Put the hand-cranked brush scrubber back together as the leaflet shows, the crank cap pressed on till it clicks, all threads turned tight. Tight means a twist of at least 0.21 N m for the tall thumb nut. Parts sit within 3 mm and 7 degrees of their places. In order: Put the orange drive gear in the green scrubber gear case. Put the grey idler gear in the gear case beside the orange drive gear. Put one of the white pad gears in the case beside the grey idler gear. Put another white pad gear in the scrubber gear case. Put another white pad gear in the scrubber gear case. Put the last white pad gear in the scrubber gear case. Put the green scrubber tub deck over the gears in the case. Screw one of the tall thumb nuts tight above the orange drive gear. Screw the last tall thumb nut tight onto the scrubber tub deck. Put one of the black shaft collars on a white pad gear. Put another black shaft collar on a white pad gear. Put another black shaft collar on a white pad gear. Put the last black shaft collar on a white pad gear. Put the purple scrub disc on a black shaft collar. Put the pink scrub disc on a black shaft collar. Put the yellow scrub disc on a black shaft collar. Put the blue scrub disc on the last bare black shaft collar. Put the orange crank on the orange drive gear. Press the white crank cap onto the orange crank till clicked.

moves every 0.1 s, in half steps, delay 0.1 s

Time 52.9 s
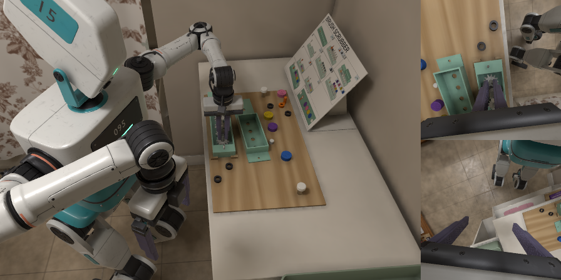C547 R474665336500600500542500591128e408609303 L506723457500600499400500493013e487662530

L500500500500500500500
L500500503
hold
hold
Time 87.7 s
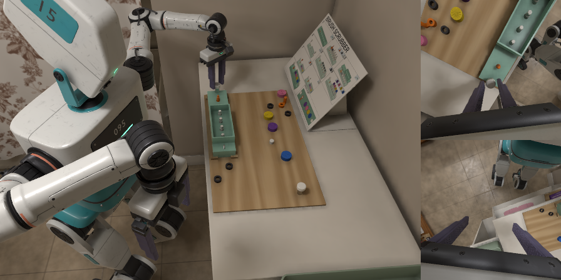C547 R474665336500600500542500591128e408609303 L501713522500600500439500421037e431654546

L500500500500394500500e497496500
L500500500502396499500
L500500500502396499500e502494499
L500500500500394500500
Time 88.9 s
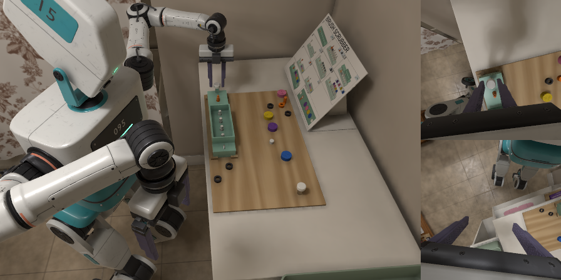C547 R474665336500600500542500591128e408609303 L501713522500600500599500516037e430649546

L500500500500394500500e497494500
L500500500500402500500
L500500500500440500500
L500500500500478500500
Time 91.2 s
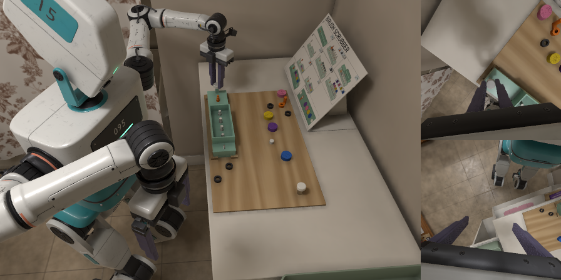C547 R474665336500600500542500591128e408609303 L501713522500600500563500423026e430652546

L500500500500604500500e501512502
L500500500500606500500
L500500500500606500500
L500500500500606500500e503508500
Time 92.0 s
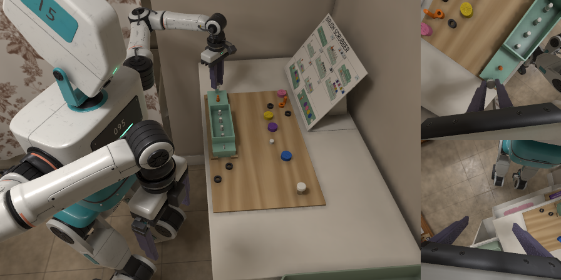C547 R474665336500600500542500591128e408609303 L501713522500600500421500438026e430655547

L500500500500606500500e503508500
L500500500500606500500
L500500500500606500500e503506500
L500500500500606500500
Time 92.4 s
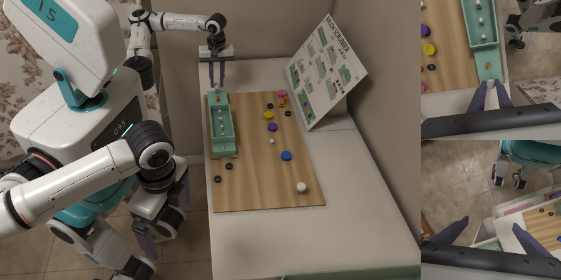C547 R474665336500600500542500591128e408609303 L501713522500600500401500513026e431656547

L500500500500606500500e501512502
L500500500500604500500
L500500500500604500500
L500500500500606500500e503504500
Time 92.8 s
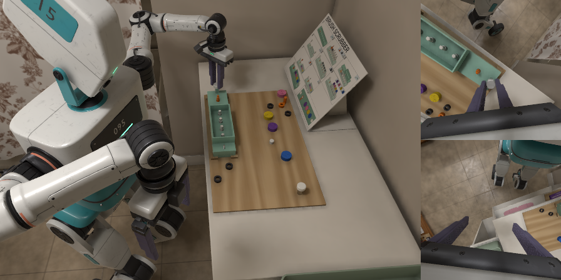C547 R474665336500600500542500591128e408609303 L501713522500600500440500580026e431657547

L500500500500606500500
L500500500500598500510e501506502
L500500500500562500500
hold
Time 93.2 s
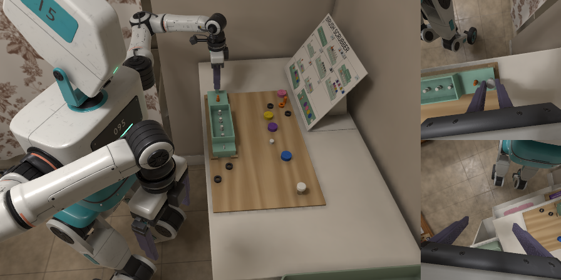C547 R474665336500600500542500591128e408609303 L501713522500600500502500600037e431659547

hold
L500500500500492500500
L500500500500456500500
L500500500500416500500e500498500
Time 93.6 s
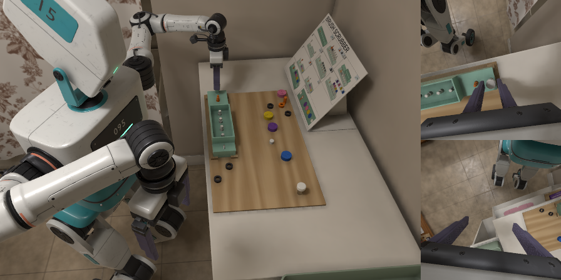C547 R474665336500600500542500591128e408609303 L501713522500600500490500599036e431658547

L500500500500398500500
L500500500500396500500e500498500
L500500500500394500500
L500500500500394500500e500498500
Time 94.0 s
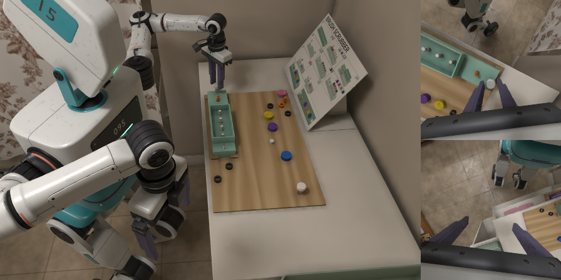C547 R474665336500600500542500591128e408609303 L501713522500600500429500571036e431658547

L500500500500394500500
L500500500500396500500
L500500500500396500500e500496500
L500500500500394500500
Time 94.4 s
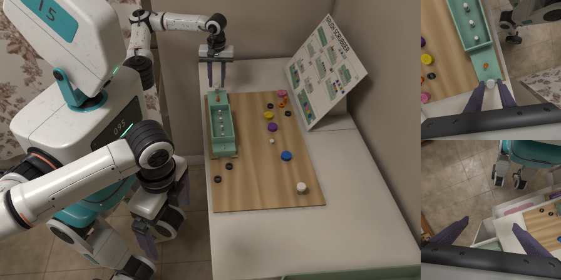C547 R474665336500600500542500591128e408609303 L501713522500600500400500499036e431656547

L500500500500394500500
L500500500500394500500e497496500
L500500500500396500500
L500500500500396500500e497496500
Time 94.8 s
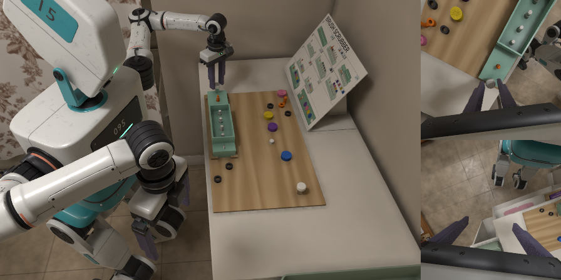C547 R474665336500600500542500591128e408609303 L501713522500600500439500421036e431655547

L500500500500394500500
L500500500500394500500e497494500
L500500500500396500500
L500500500500396500500e502496499
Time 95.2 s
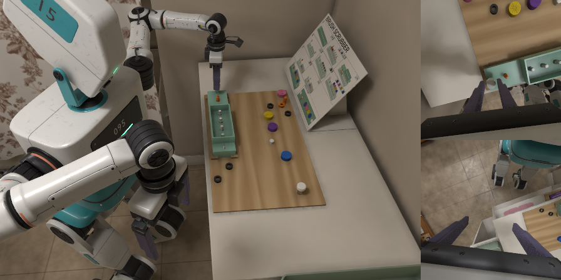C547 R474665336500600500542500591128e408609303 L501713522500600500514500401036e430653546

L500500500500394500500
L500500500502394499500e499494498
L500500500501396502500
L500500500500396500500e502492499
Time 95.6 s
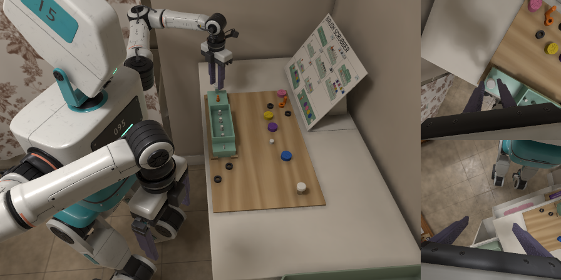C547 R474665336500600500542500591128e408609303 L501713522500600500580500441036e430651546

L500500500500394500500
L500500500500394500500e502494499
L501500502500394500500
L500500500500396500500e502496499
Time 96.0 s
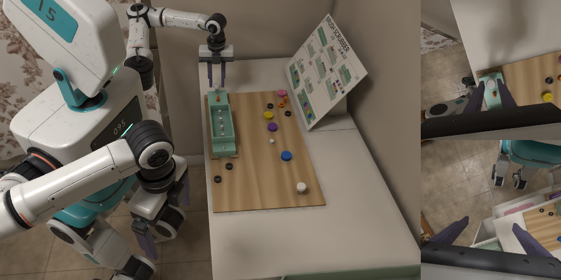C547 R474665336500600500542500591128e408609303 L501713522500600500599500516036e430650546

L500500500500396500500
L500500500500402500500
L500500500501438502500
hold
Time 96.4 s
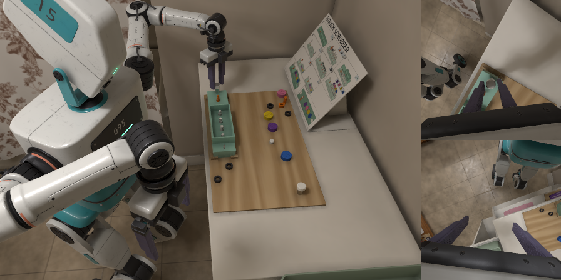C547 R474665336500600500542500591128e408609303 L501713522500600500568500573036e430647546

L500500500500498500500
L498500501499500498464
hold
hold
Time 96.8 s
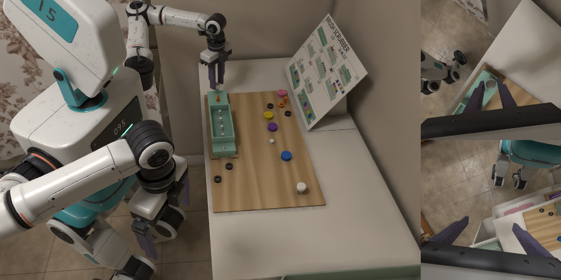C547 R474665336500600500542500591128e408609303 L501713522500600500567500574036e429647546

hold
hold
hold
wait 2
L500500500501544502500e507510502
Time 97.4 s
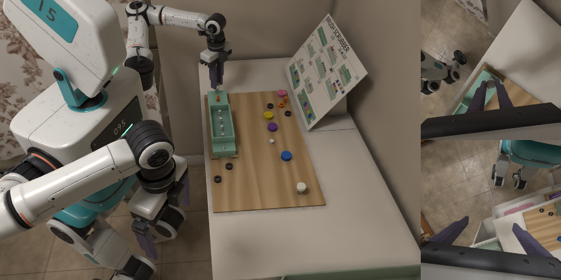C547 R474665336500600500542500591128e408609303 L501713522500600500567500574027e429647546

L500500500501588502500
L502500499498604501500e503514503
L500500500498606501500
L500500500498606501500
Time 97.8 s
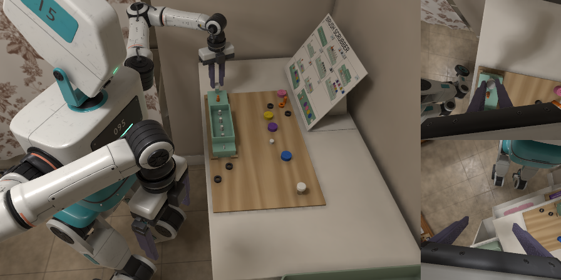C547 R474665336500600500542500591128e408609303 L501713522500600500598500521027e430650546

L499500498500604500500e498510501
L499500498500604500500
L500500500498606501500
L500500500498606501500e501508502
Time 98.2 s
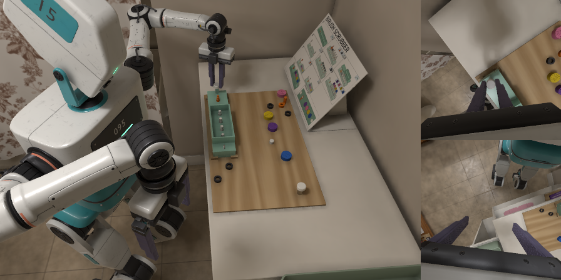C547 R474665336500600500542500591128e408609303 L501713522500600500583500445027e430651546

L500500500500606500500
L500500500500606500500e501512502
L500500500500604500500
L500500500500604500500
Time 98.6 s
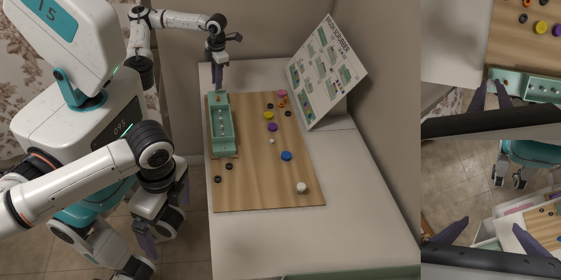C547 R474665336500600500542500591128e408609303 L501713522500600500519500402027e431653546

L500500500498606501500e501510502
L500500500498606501500
L498500501498606501500
L498500501499604498500e497510500
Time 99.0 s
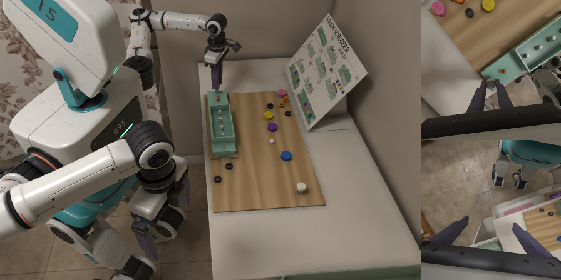C547 R474665336500600500542500591128e408609303 L501713522499600501443500418027e431654547

L500500500497604500500
L500500500498606501500
L500500500500606500500e503506500
L500500500500606500500
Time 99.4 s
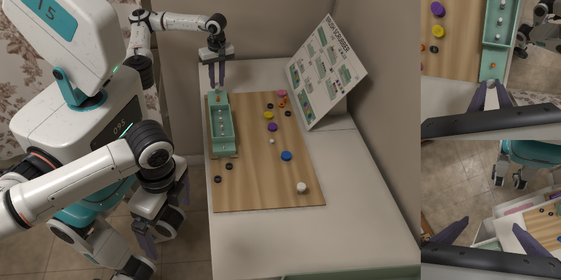C547 R474665336500600500542500591128e408609303 L501713522500600500401500484027e431656547

L500500500500606500500e503506500
L500500500500604500500
L500500500500604500500e503506500
L500500500500606500500
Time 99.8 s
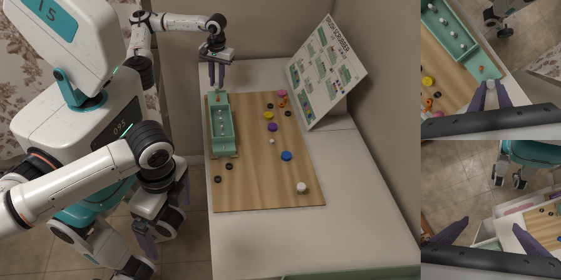C547 R474665336500600500542500591128e408609303 L501713522500600500419500559027e431657547

L500500500500606500500e506508500
L500500500500606500500
L500500500500598500510
L500500500500560500500e501504502
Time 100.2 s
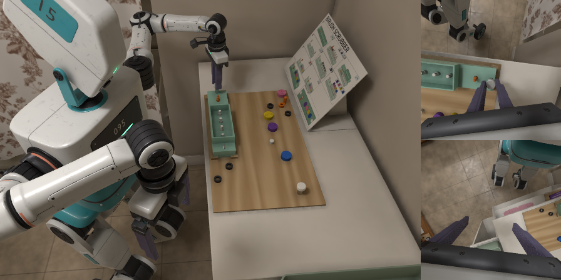C547 R474665336500600500542500591128e408609303 L501713522500600500485500599027e431658547

L500500500500522500500
hold
hold
hold
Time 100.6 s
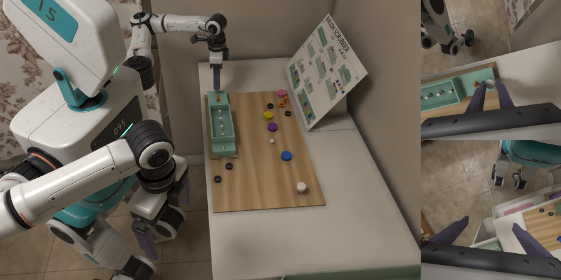C547 R474665336500600500542500591128e408609303 L501713522500600500504500600037e431659547

L500500500500492500500
L500500500500454500500
L500500500500416500500e500498500
L500500500500398500500
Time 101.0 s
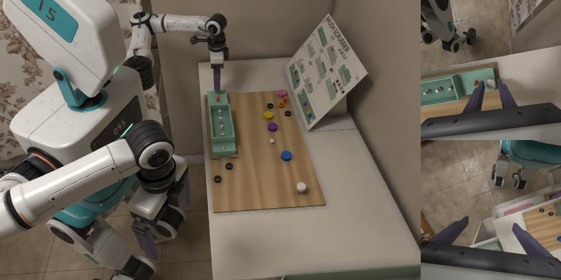C547 R474665336500600500542500591128e408609303 L501713522500600500480500598037e431658547

L500500500500396500500
L500500500500394500500e500496500
L500500500500394500500
L500500500500396500500e500498500
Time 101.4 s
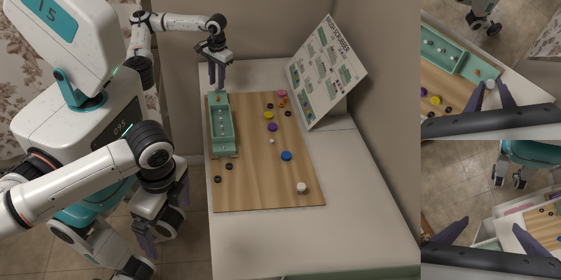C547 R474665336500600500542500591128e408609303 L501713522500600500416500554037e431657547

L500500500500396500500
L500500500500394500500e497496500
L500500500500394500500
L500500500500394500500e497496500
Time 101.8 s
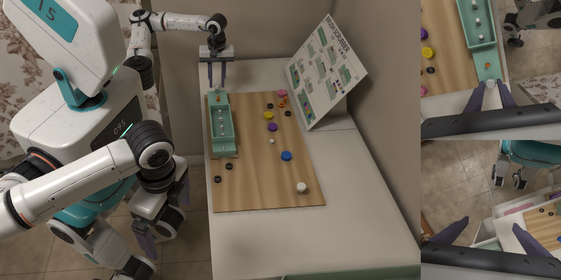C547 R474665336500600500542500591128e408609303 L501714522499600500401499488037e431656547

L500500500500396500500
L500500500500396500500e497496500
L500500500500394500500
L500500500500394500500e497496500
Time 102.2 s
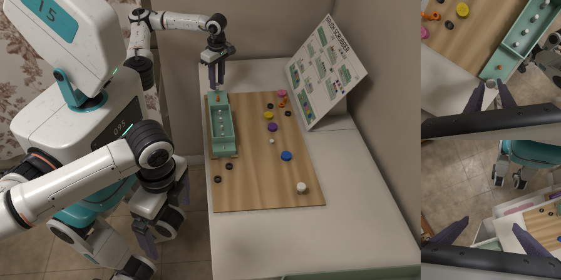C547 R474665336500600500542500591128e408609303 L501713522500600500439500421037e431655547

L500500500501396502500
L500500500501396502500e503494500
L500500500502394499500
L500500500502394499500e494496500
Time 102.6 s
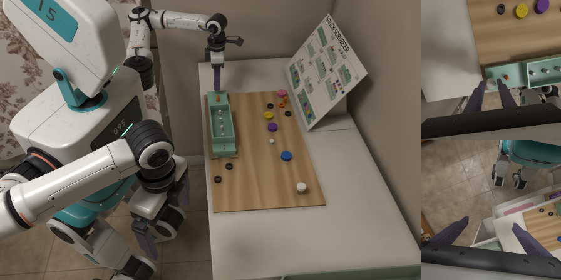C547 R474665336500600500542500591128e408609303 L501713522499600500524500403037e430653546

L500500500500396500500
L502500499500396500500
L500500500500394500500e502494499
L498500501501394502500
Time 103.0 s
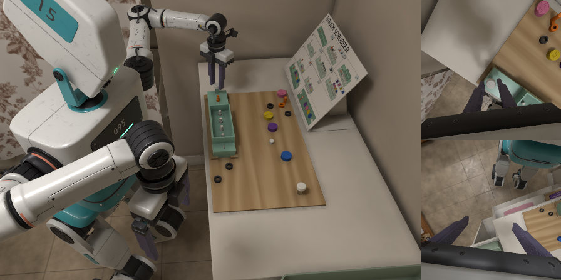C547 R474665336500600500542500591128e408609303 L501714522500600500586500449037e430651546

L500500500501394502500e500492500
L500500500500396500500
L500500500500396500500e499492498
L500500500500394500500
